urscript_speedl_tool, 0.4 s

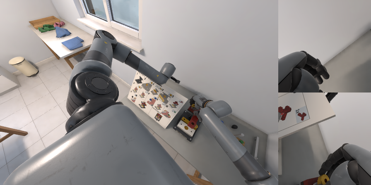R 385 592 301, 16 99 6, -6 -5 100, 19, tips 18 28 123, 25 62 124, 6 64 125, -14 43 56. L 199 558 511, -17 98 9, -50 -1 -86, 35, tips 16 -21 124, 26 -72 125, 6 -73 125, -13 -40 67. Base. Head 50 55. Camera 1534, 0 82 57, 100 0 0

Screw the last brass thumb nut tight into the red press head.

speedl(in_tool([0.000, -0.001, 0.009, -0.13, 0.07, 0.02]), a=5) # right
rq_move(244) # right
set_thumb([-0.001, -0.005, 0.002]) # right
set_index([0.000, 0.000, 0.000]) # right
set_middle([0.000, 0.000, 0.000]) # right
set_ring([0.000, 0.000, 0.000]) # right
speedl(in_tool([0.000, 0.000, 0.000, 0.00, 0.00, 0.00]), a=5) # left
rq_move(164) # left
set_thumb([0.000, 0.000, 0.000]) # left
set_index([0.000, 0.000, 0.000]) # left
set_middle([0.000, 0.000, 0.000]) # left
set_ring([0.000, 0.000, 0.000]) # left
set_base([0.000, 0.000, 0.000])
set_head([0.00, 0.00])
